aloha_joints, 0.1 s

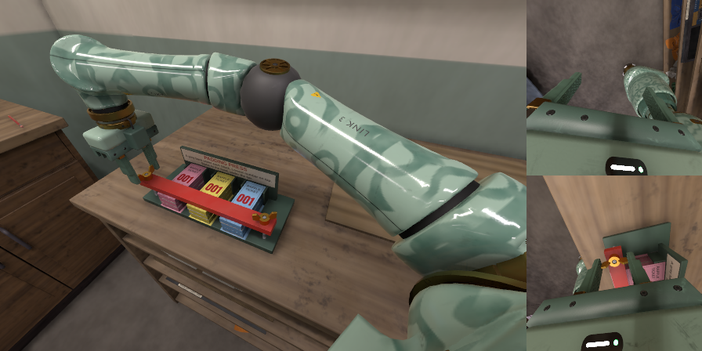R joints 116 4 -95 52 139 -114 56, 638 -42 94, 0 0 -100, 49 -87 0, 45. L joints -32 76 63 139 147 -136 90, 321 403 58, 0 0 -100, 0 -100 0, 110. Torso joints 197. Base. Head -37 41. Camera 200 -51 386, 60 -45 -66, -60 -80 0
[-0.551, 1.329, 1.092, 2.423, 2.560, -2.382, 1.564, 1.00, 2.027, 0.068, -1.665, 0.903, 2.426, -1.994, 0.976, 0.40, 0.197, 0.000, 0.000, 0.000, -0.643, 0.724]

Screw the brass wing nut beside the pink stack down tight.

[-0.551, 1.328, 1.093, 2.424, 2.560, -2.383, 1.564, 1.00, 2.081, 0.060, -1.787, 0.906, 2.503, -1.914, 1.396, 0.32, 0.197, 0.000, 0.000, 0.000, -0.643, 0.724]
